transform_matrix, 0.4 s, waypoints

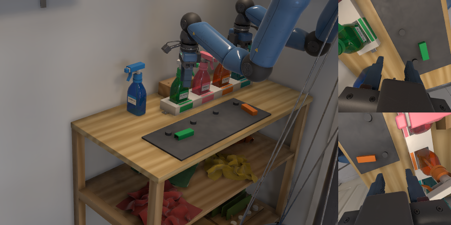R 483 -141 203, 1 0 -100, 98 -19 1, 46. L 489 172 180, 0 -1 -100, -79 61 -1, 46. Base. Camera -514 1377 828, 59 -67 -45, -72 -69 7
right matrix: 0.186 0.983 0.008 0.483 0.983 -0.186 0.001 -0.141 0.003 0.007 -1.000 0.203; gripper: 0.046
left matrix: -0.613 -0.790 0.004 0.489 -0.790 0.613 -0.005 0.172 0.002 -0.007 -1.000 0.180; gripper: 0.046
base: 0.000 0.000 0.000

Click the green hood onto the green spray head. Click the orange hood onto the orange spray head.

right matrix: -0.621 0.783 0.006 0.408 0.783 0.621 0.003 -0.124 -0.001 0.006 -1.000 0.130
left matrix: -0.230 -0.973 0.002 0.420 -0.973 0.230 -0.004 0.228 0.004 -0.003 -1.000 0.096
